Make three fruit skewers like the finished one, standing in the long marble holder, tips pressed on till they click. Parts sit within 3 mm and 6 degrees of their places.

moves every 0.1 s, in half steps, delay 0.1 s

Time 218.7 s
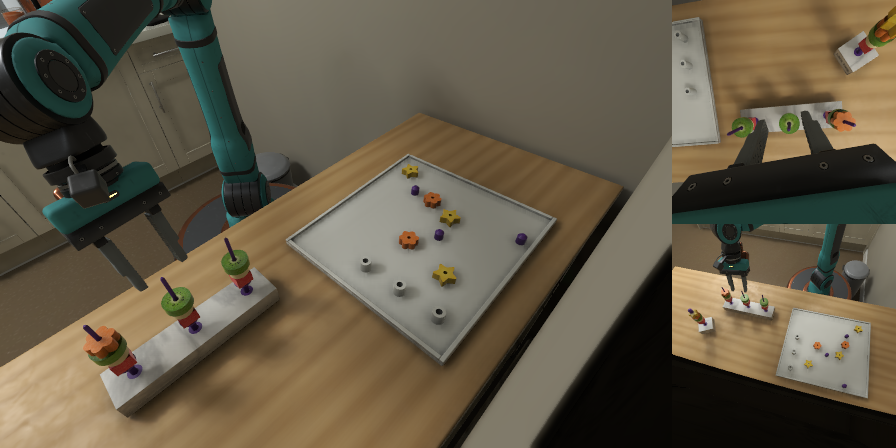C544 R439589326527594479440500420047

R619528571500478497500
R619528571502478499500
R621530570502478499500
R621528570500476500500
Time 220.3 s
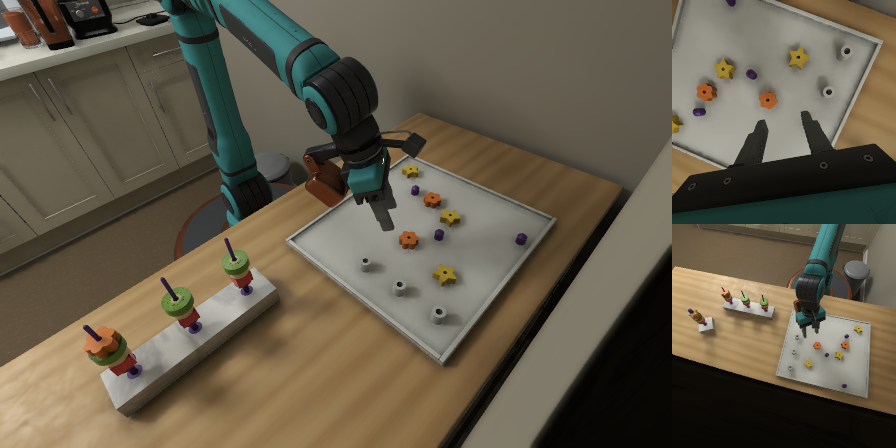C544 R517613370533594494483500401047

R540554524
R520540513
R509526507
R503514504
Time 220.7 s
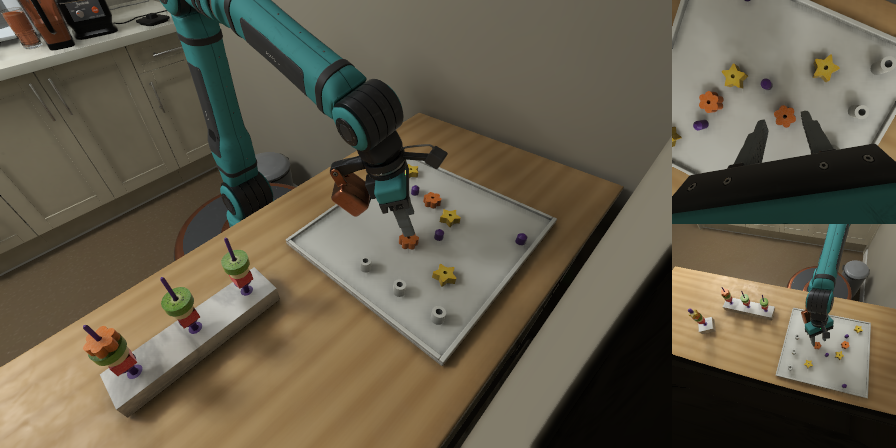C544 R524621374534594495486500401047

hold
hold
hold
hold
hold
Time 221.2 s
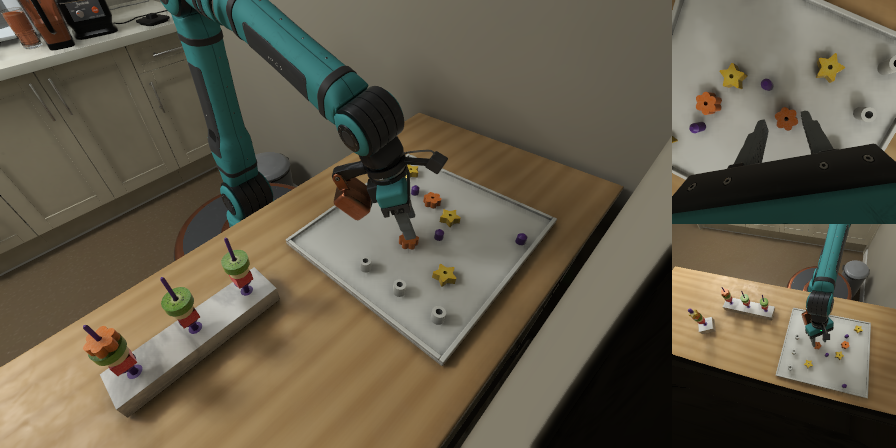C544 R524623374534594495486500401047

hold
R498512500
R498528500
R498542500
R500544500
R498536500
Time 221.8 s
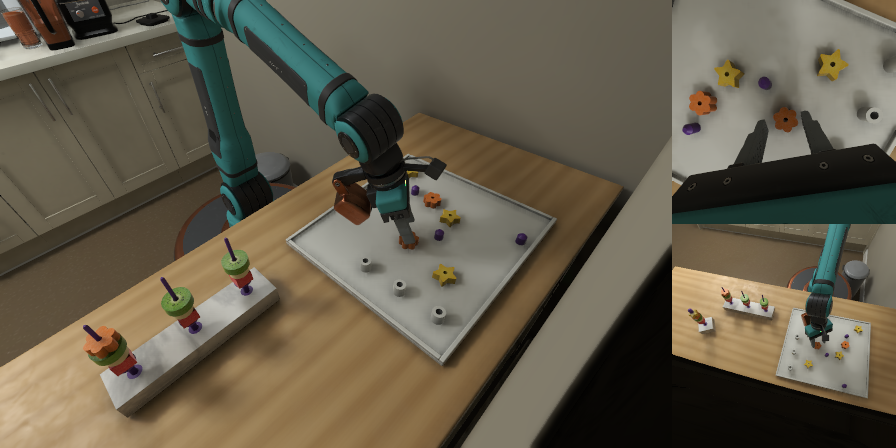C544 R524628374534594495486500401047

R498524500
R498512500
hold
hold
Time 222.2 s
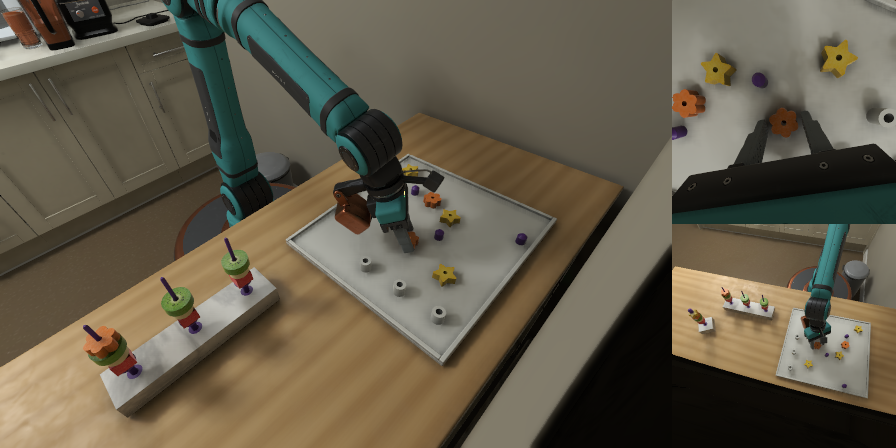C544 R524632374534594495486500401047

hold
R498498502500500500497
hold
hold
R500498502500500500497
